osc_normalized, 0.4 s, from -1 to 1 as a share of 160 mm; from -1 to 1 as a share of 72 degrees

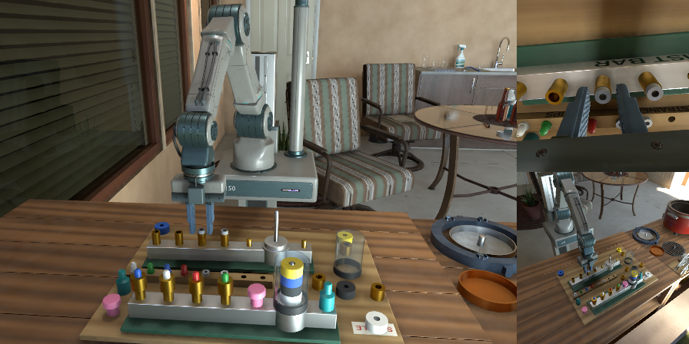R 584 -70 896, 1 0 -100, -4 100 0, 27. Base. Camera 1330 114 1308, -94 -7 -34, -8 100 0

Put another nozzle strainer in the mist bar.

[0.010, 0.010, 0.104, 0.000, 0.000, 0.000, 0.51, 0.000, 0.000, 0.000]
